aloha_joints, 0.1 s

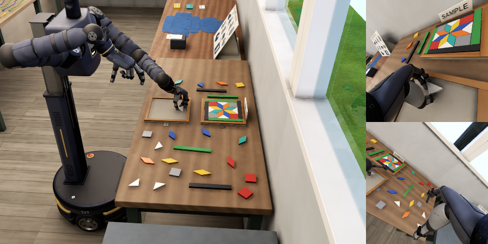R joints 41 118 -20 115 111 -65 15, 388 -451 390, 0 0 -100, 100 0 0, 96, tips 15 -12 123, 24 105 124, 6 106 125, -10 40 69, -22 38 63. L joints 54 -12 -66 60 7 -105 101, 572 -68 27, 0 0 -100, -70 -71 0, 23, tips 15 -23 124, 24 -69 125, 6 -53 125, -10 -41 61, -21 -40 55. Torso joints 733. Base. Camera 689 -1705 1095, -5 81 -58, 100 6 0
[0.936, -0.218, -1.152, 1.046, 0.120, -1.829, 1.761, 0.24, 0.015, -0.023, 0.124, 0.024, -0.069, 0.125, 0.006, -0.053, 0.125, -0.010, -0.041, 0.061, -0.021, -0.040, 0.055, 0.718, 2.062, -0.354, 2.011, 1.936, -1.143, 0.253, 1.00, 0.015, -0.012, 0.123, 0.024, 0.105, 0.124, 0.006, 0.106, 0.125, -0.010, 0.040, 0.069, -0.022, 0.038, 0.063, 0.733, 0.000, 0.000, 0.000]

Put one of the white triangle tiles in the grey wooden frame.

[0.936, -0.218, -1.152, 1.046, 0.120, -1.829, 1.761, 0.09, 0.014, -0.027, 0.124, 0.023, -0.065, 0.124, 0.006, -0.053, 0.125, -0.010, -0.041, 0.062, -0.021, -0.040, 0.055, 0.718, 2.062, -0.354, 2.011, 1.936, -1.143, 0.253, 1.00, 0.015, -0.008, 0.124, 0.024, 0.098, 0.125, 0.006, 0.102, 0.125, -0.010, 0.040, 0.066, -0.021, 0.039, 0.060, 0.733, 0.000, 0.000, 0.000]
